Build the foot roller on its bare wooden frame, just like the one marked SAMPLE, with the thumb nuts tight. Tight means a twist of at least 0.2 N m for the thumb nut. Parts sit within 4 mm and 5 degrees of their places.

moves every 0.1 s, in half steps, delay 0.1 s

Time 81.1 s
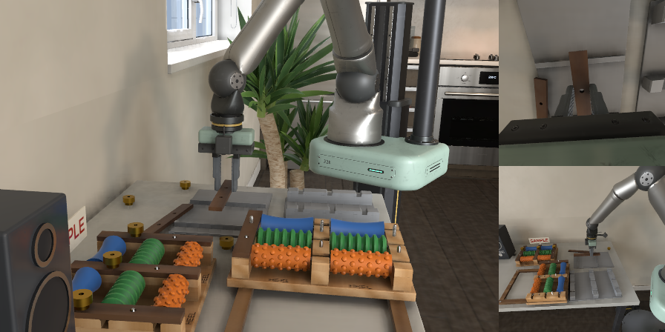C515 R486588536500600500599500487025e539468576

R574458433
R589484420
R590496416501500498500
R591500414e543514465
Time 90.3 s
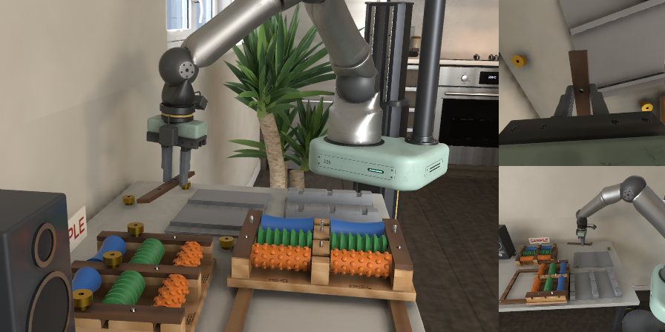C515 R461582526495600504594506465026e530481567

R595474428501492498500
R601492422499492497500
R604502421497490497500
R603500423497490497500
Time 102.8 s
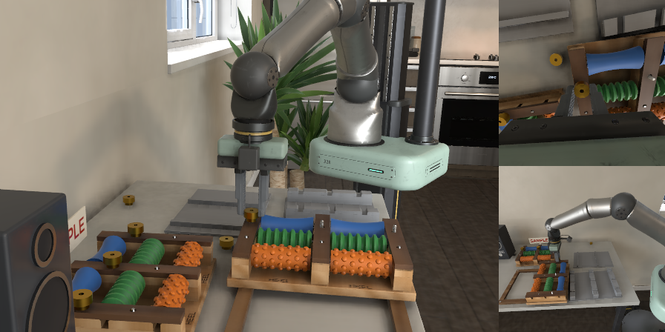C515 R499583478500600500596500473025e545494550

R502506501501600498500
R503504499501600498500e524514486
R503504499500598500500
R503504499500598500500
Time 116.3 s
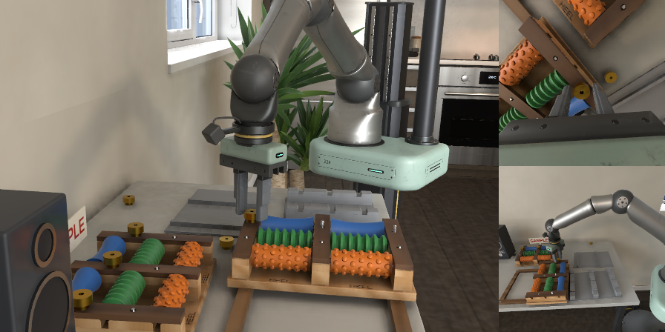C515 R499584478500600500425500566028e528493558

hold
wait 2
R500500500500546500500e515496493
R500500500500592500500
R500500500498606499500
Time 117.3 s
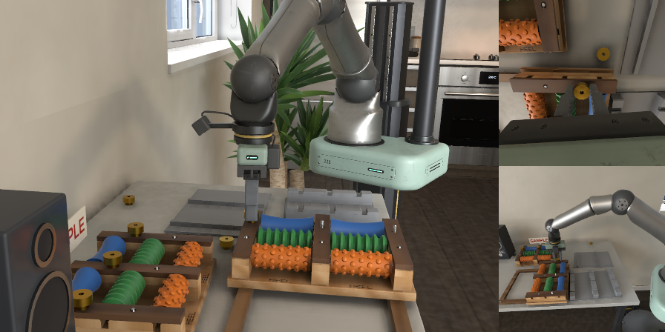C515 R499584478500600500523500597026e535493554

R501500498498606499500e528502487
R501500498500606500500
R501500498500606500500
R501500498500606500500
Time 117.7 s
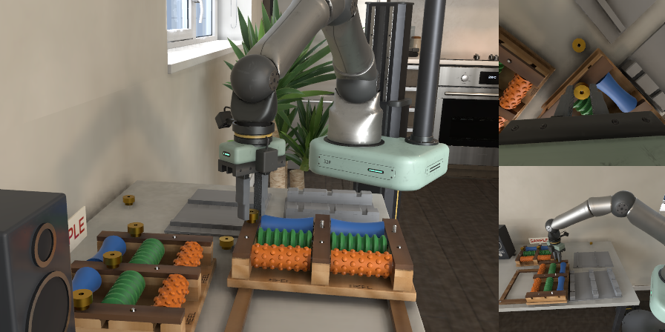C515 R499584479500600500582500558026e540493552

R501500498500606500500
R501500498498606499500
R501500498498606499500
R501500498498606499500
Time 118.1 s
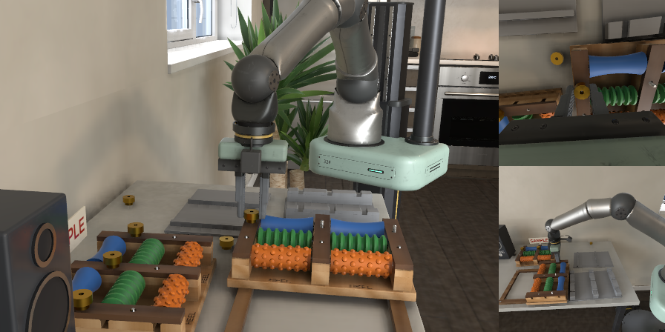C515 R499584479499600500598501479026e545494550

R501500498499606497500e524510487
R501500498499606497500
R501500498498606499500
R501500498500606500500
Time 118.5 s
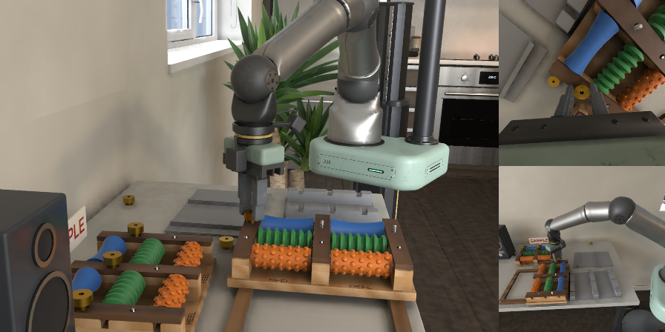C515 R499584478500600500551500414026e550496547

R500500500500606500500
R500500500498606499500
R500500500500606500500
R500500500500606500500e524516487
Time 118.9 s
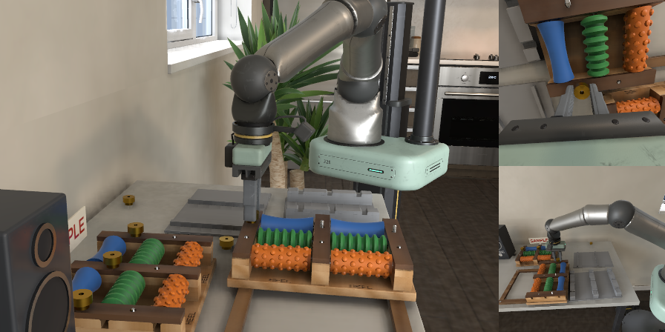C515 R499584478500600500471500404026e554498545

R500500500500606500500
R500500500500606500500
R500500500500606500500
R500500500500608500500
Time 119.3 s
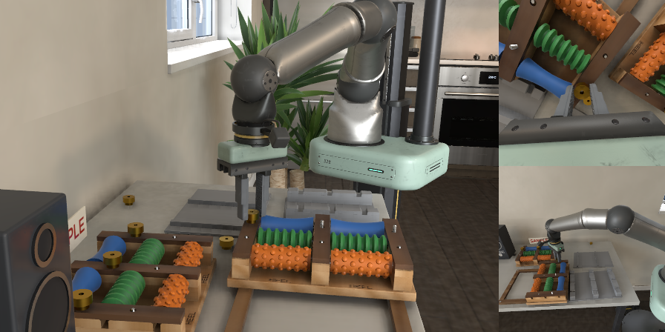C515 R499584478500600500410500456026e558502543

R500500500500600500500
R500500500500560500500
R500500500501520498500
hold
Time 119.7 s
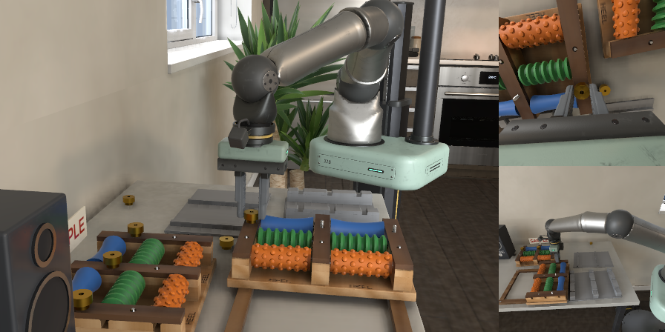C515 R499584478499600500402499522026e561504541

hold
R500500500498500499510
hold
R500500500500498500500
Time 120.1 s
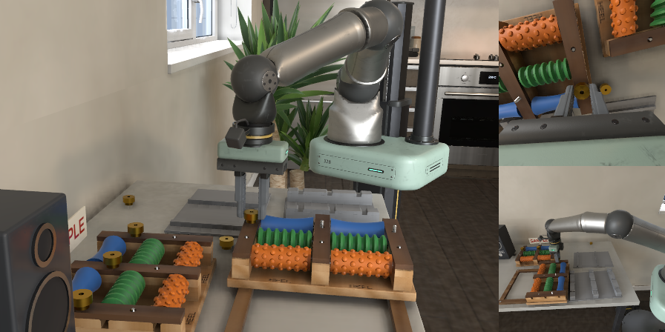C515 R499584478500600500403500524033e561504541

R500500500
R502500501500492500500
R500500500500454500500e497498501
R500500500500414500500
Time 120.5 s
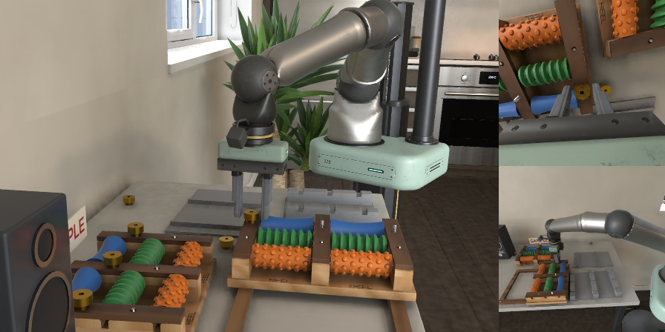C515 R499584478500600500402500520036e561504541

R500500500500398500500
R500498500500394500500
R500500500500394500500
R500500500500394500500
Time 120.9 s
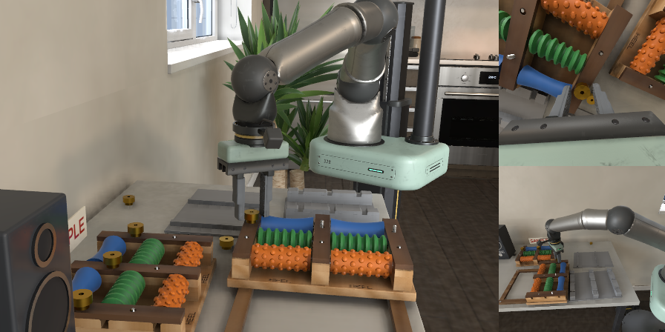C515 R499584478500600500414500449036e558501543

R500500500500394500500e486492508
R500500500500394500500
R500500500500394500500
R497498501500394500500
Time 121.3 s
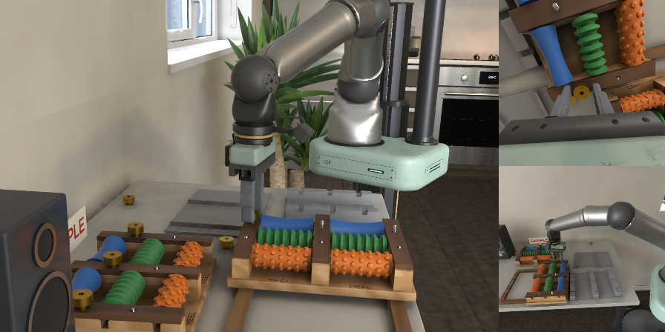C515 R499585478500600500479500402036e554498545

R500500500500394500500
R500500500500394500500
R500500500499394502500
R500498500499394502500
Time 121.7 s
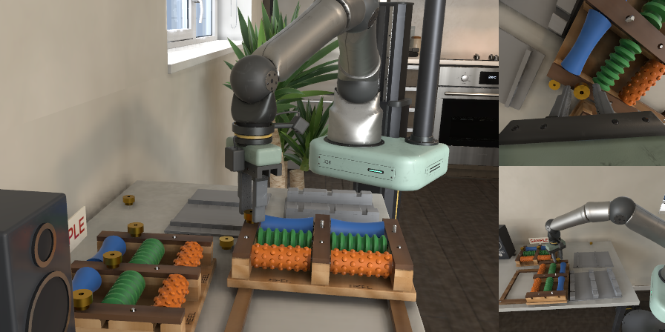C515 R499585478500600500558500418036e549496548

R502500501502394501500e485496507
R500502500502394501500
R501500498500394500500
R498498499500394500500
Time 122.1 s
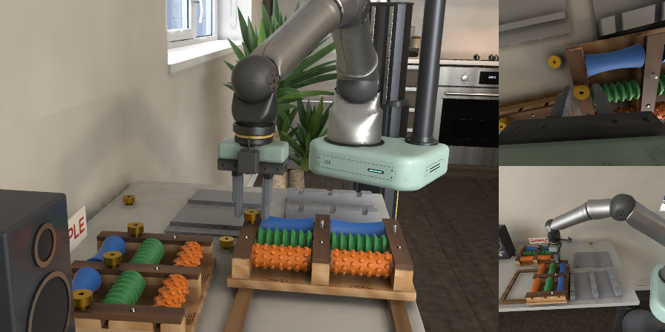C515 R499585478500600500599500487036e545494550

R500500500500394500500
R500500500500394500500
R499500502500394500500
R500500500500394500500e482498508
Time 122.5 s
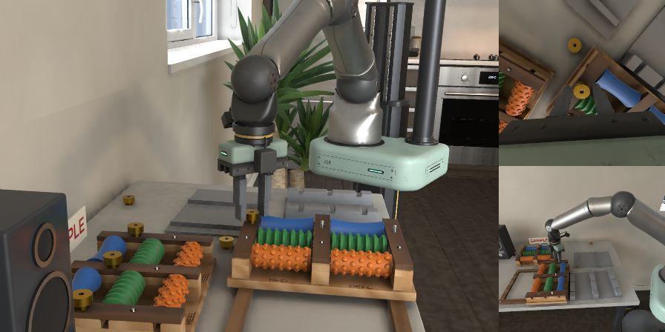C515 R499584478500600500577500564036e539493553

R500500500500394500500
R502500501500394500500
R499500502500394500500
R500500500500394500500
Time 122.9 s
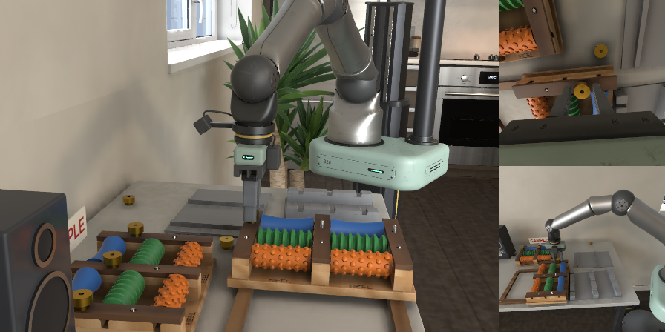C515 R499584478500600500504500600036e534493555

R501502498500394500500
R500500500500402500500
R500500500500440500500
R500500500
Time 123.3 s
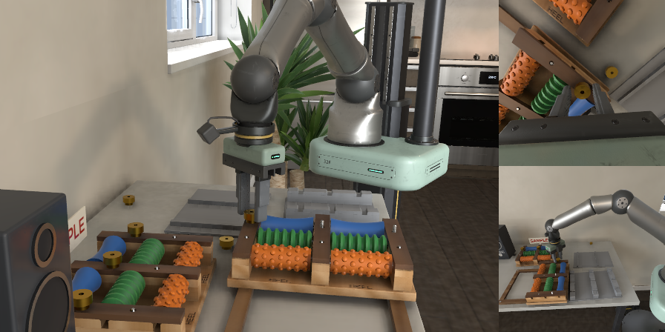C515 R499584478500600500431500573036e528493557

hold
R500500500500500500464
hold
hold
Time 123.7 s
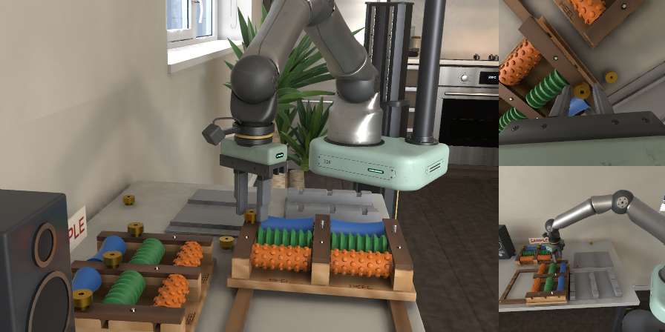C515 R499584478500600500425500566028e528493558

hold
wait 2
R501500498498546499500
R500500500498592499500
R500500500500606500500e528496487
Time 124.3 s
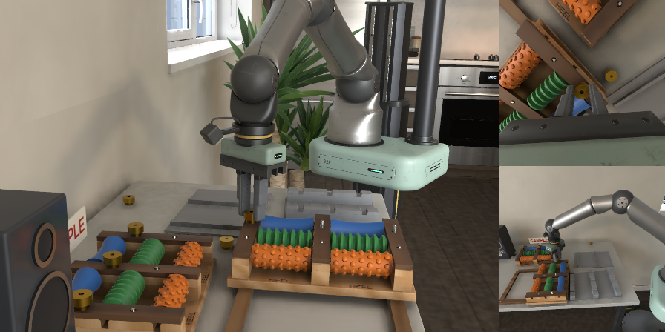C515 R499584478500600500444500583024e530493557

R501500498500606500500
R501500498500606500500
R500500500498608499500
R500500500498606499500
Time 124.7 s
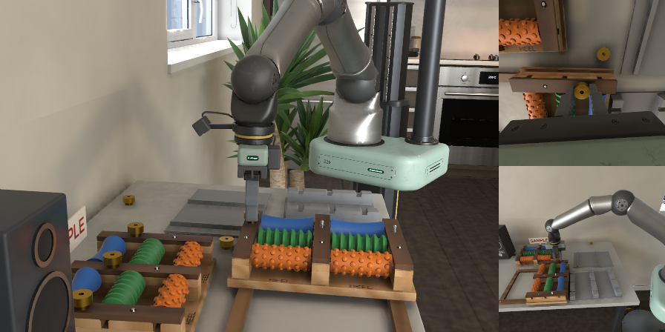C515 R499584478500600500513500599024e535493555

R500500500498606499500
R501500498498606499500
R500500500500606500500e528504487
R500500500500606500500
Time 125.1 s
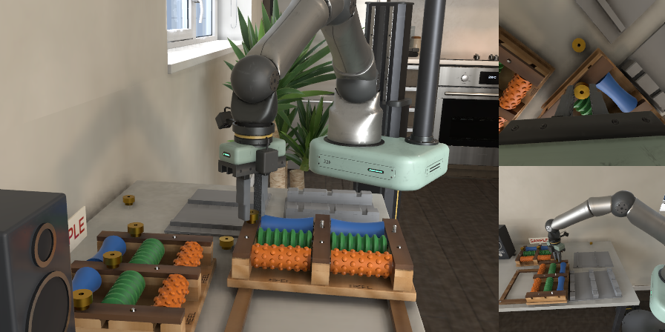C515 R499584478500600500582500558024e539493552

R500500500500606500500
R500500500498606499500
R500500500498606499500
R500500500501606498500
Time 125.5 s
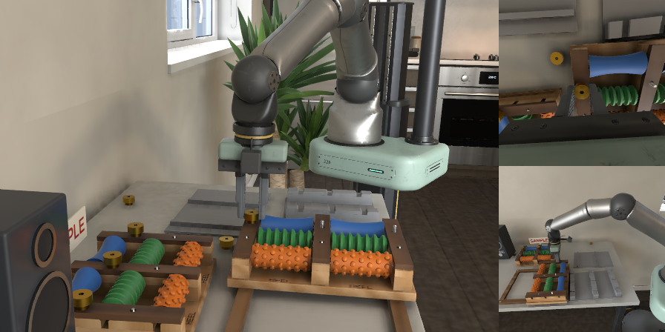C515 R499585478499600500595501469024e546494549

R501500498499606497500
R501500498498606499500e524510487
R500500500498606499500
R500500500498606499500
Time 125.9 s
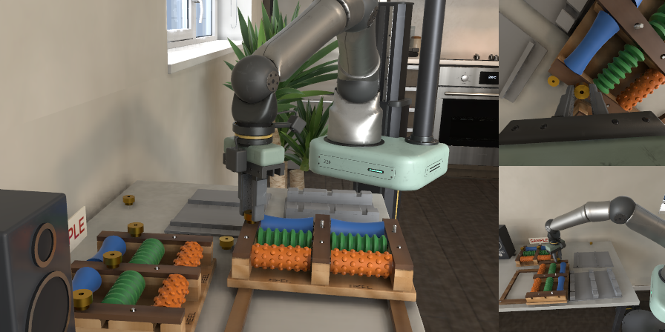C515 R499585478499600500551500414024e550496547

R500500500498606499500
R501500498498606499500
R501500498498608499500e521516489
R501500498498606499500
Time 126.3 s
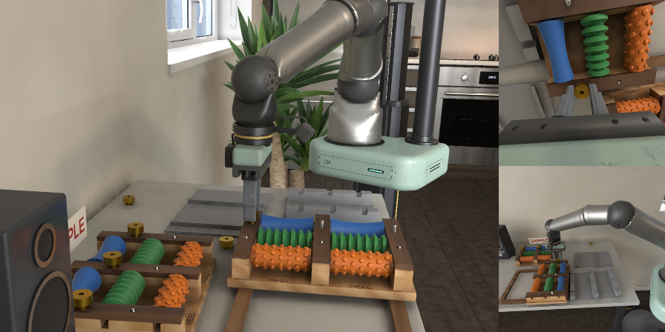C515 R499585478499600500471500404024e554499545

R501500498498606499500
R501500498498606499500
R501500498498606499500
R501500498498606499500
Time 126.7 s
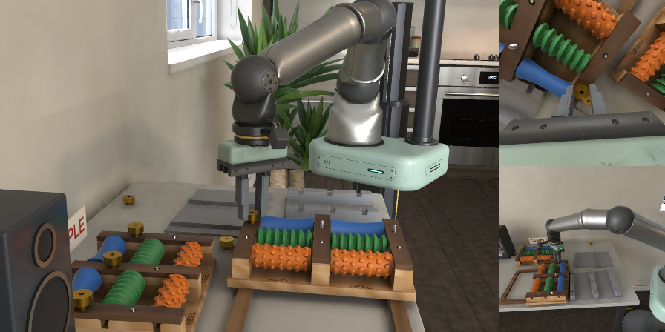C515 R499585478500600500410500456024e558502543

R501500498498598499500e517516489
R501500498500560500500
R501500498500520500500
hold
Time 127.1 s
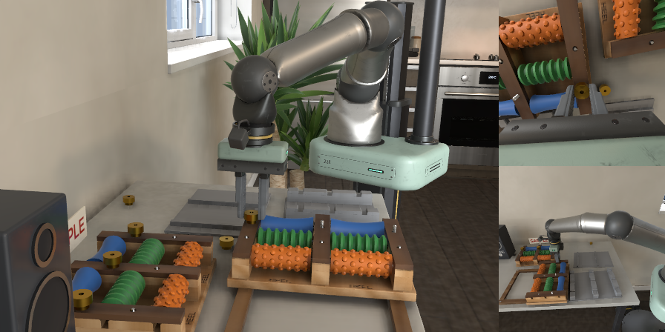C515 R499585478500600500402500522024e561505541

hold
R500500500500500500511
hold
hold
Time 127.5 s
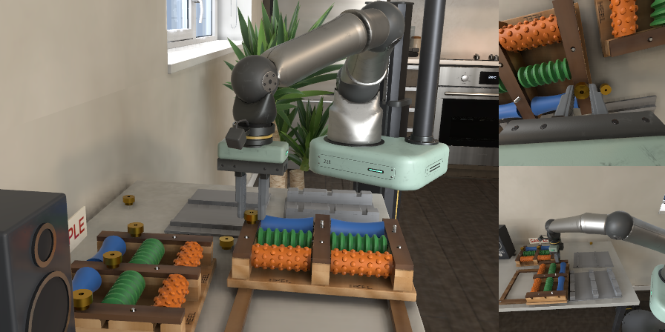C515 R499585478500600500403500524035e561505541

hold
R500500500500474500500
R500500500500430500500
R499500502500402500500
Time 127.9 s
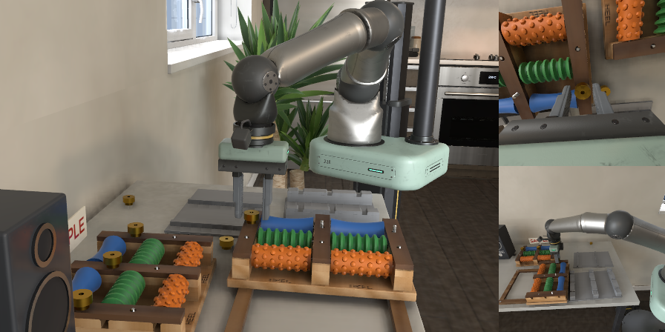C515 R499585478500600500400500508035e561505541

R499500502500396500500
R500500500500394500500
R500500500500394500500e486490508
R500500500500394500500
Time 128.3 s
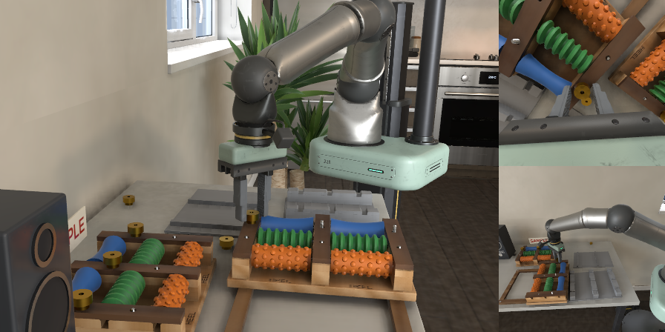C515 R499585478500600500426500433035e557501543

R500500500500394500500
R500498500500394500500
R500500500502394501500
R500500500500394500500
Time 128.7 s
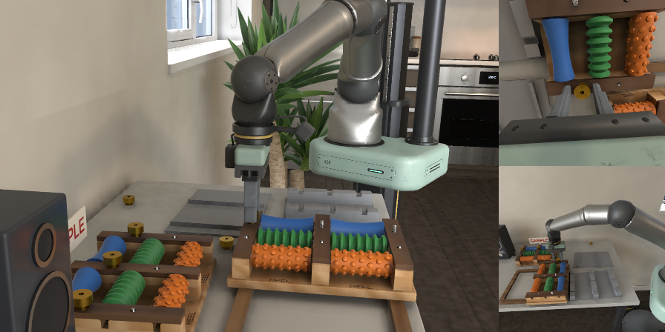C515 R499585478500600500510500400035e552497546

R500500500500394500500
R500500500500394500500e485492507
R501500498500394500500
R499498502500394500500
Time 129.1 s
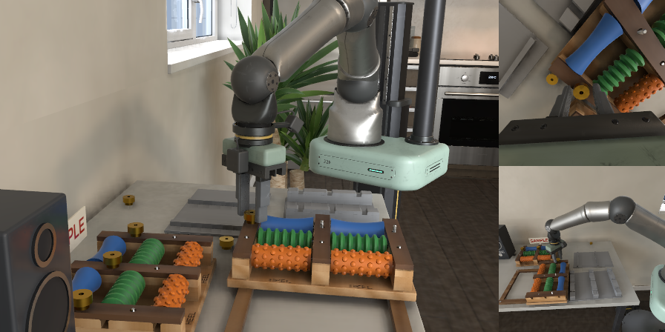C515 R499585478500600500573500432035e549496548

R499500502500394500500
R500500500500394500500
R501500498500394500500
R500500500499394502500
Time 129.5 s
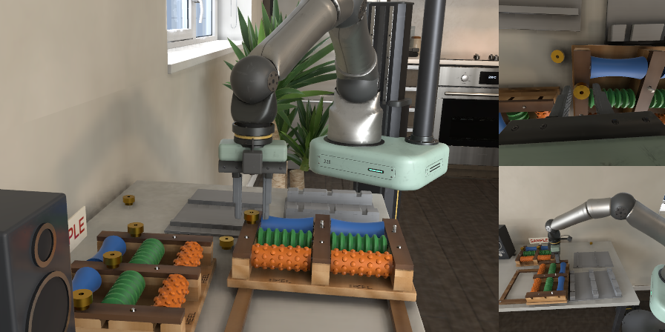C515 R499585478500600500600500508035e543494550

R500500500499394502500
R500500500500394500500e482498508
R498500499500394500500
R500500500500394500500
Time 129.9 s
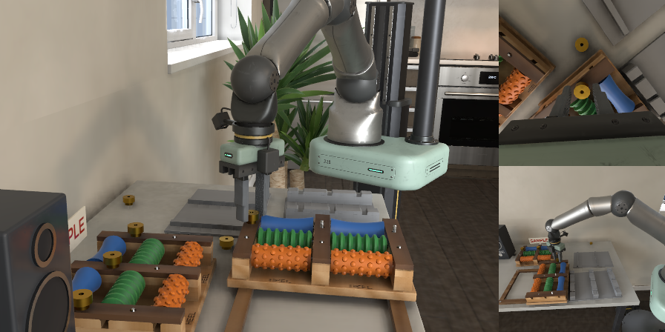C515 R499585478500600500562500579035e539493553

R499500502500394500500
R500500500500394500500
R500500500500394500500
R500500500500394500500
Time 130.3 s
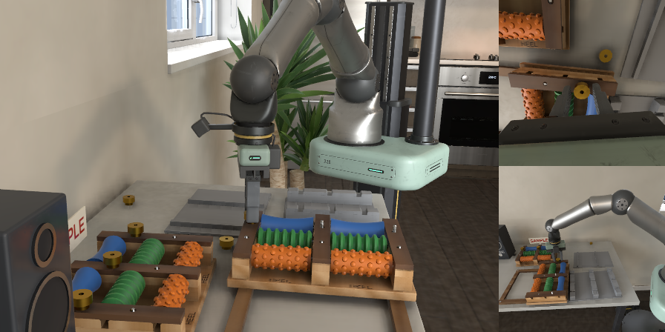C515 R499585478500600500484500599035e533493555

R500500500500394500500
R500500500500420500500
R500500500499462502500
hold
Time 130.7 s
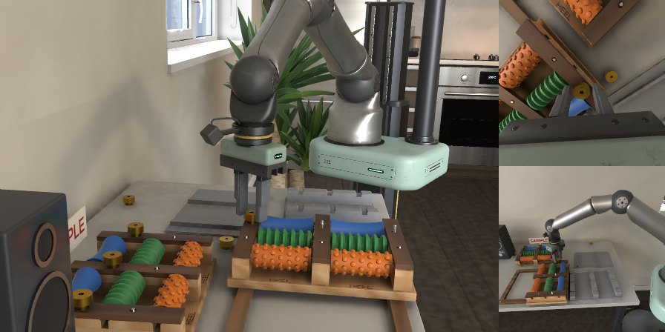C515 R499585478500600500426500567035e528493558

hold
R500500500501502498465
hold
hold
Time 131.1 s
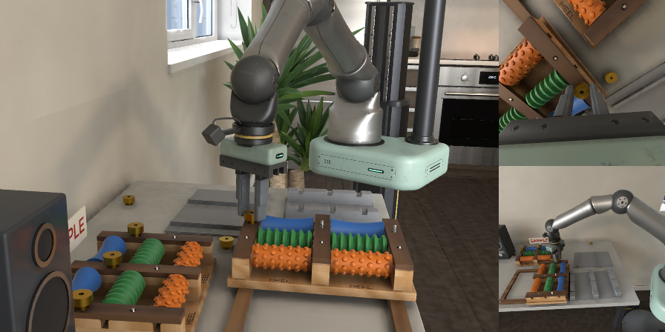C515 R499585478500600500425500566026e528493558

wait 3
R500500500500546500500e517496494
R500500500500594500500
R500500500500608500500
R500500500500606500500
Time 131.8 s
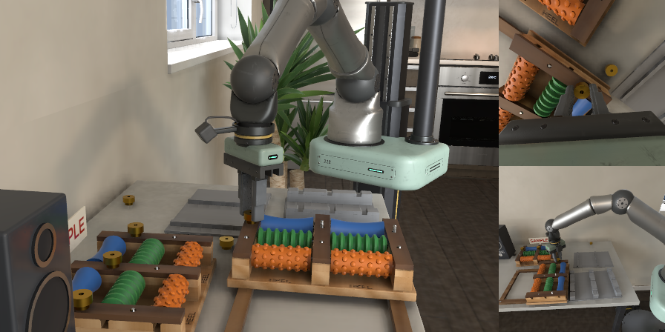C515 R499585478500600500453500588026e531493556

R500500500500608500500
R500500500498608499500
R500500500498608499500
R500500500500608500500
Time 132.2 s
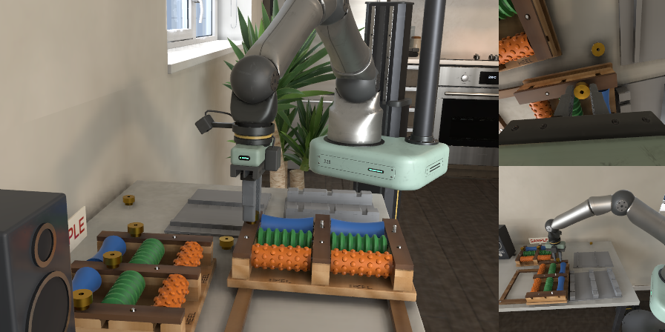C515 R499585478500600500534500594026e536493554

R500500500500606500500e531504486
R500500500500606500500
R500500500500608500500
R500500500500608500500
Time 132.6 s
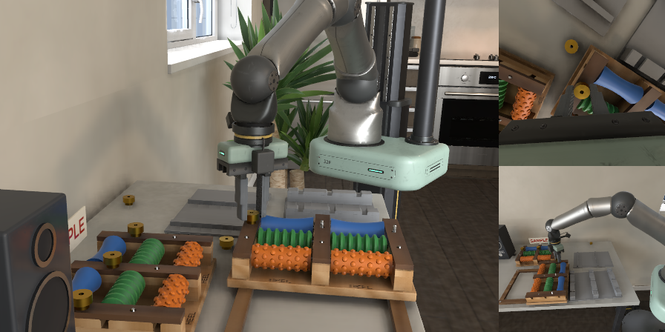C515 R499585478500600500593500538026e542493551

R500500500501608498500
R500500500501608498500
R500502500500608500500
R500502500500608500500
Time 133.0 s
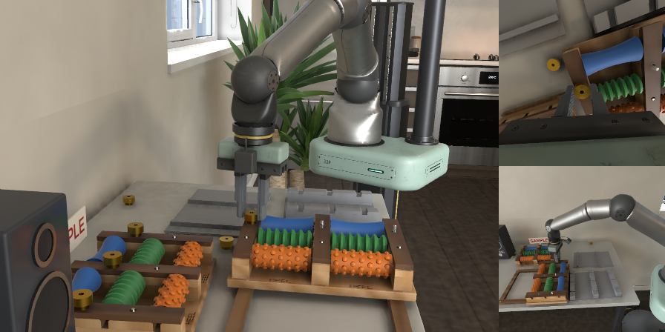C515 R499585478500600500585500447026e548495548

R500502500498608499500
R500502500498600499500e524512487
R500500500499570497500
R500500500501538498500
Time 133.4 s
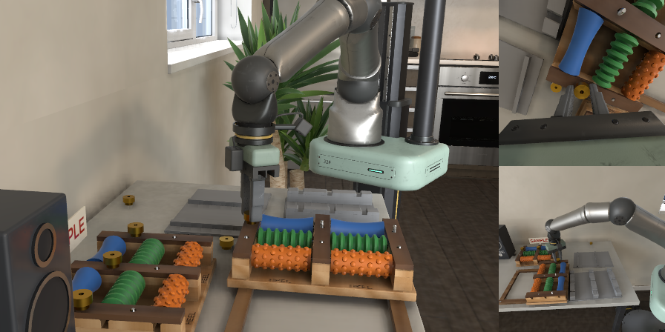C515 R499585478499600500529500404026e551497546

R500500500500522500500
R500500500500520500500
R500500500500520500500
R500500500500524500500
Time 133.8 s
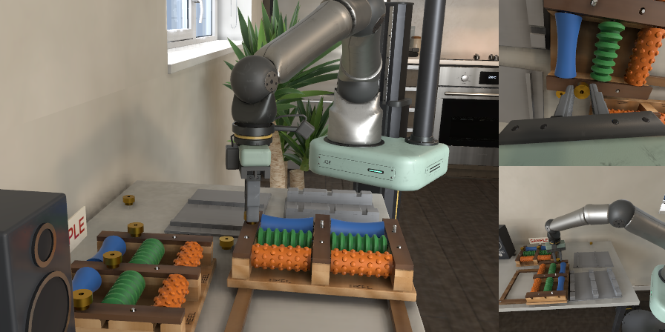C515 R499585478500600500506500400026e552498546

R500500500500540500500
R500500500500552500500
R500500500500542500500
R500500500500528500500
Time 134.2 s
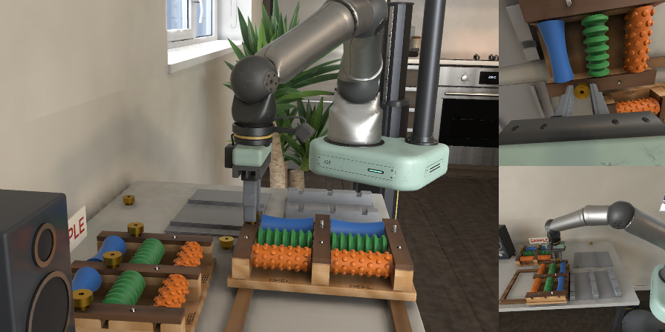C515 R499585478500600500477500403026e554499545

R500500500500522500500
R500500500500522500500
R500500500498522499500
R500500500498524499500
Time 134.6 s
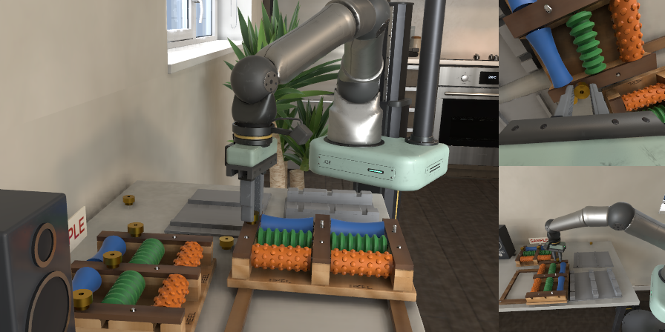C515 R499585478500600500459500409026e555500544

R500500500500538500500
R500502500500552500500
R500502500500544500500
R500500500500528500500
